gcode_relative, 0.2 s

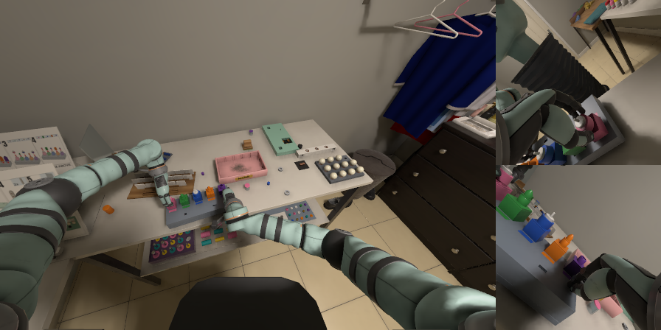R 466 88 55, 36 10 -93, 89 25 38, 0, tips 12 40 103, 20 41 105, 5 43 106. L 440 320 92, 0 0 -100, 89 46 0, 30, tips 12 -18 104, 21 -60 106, 5 -60 105. Base. Head 0 45. Camera 92 1 674, 68 0 -73, 0 -100 0

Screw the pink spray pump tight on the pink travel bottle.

T2 G91 G1 X0.0 Y0.0 Z0.0 A0.0 B0.0 C0.0 S30.1
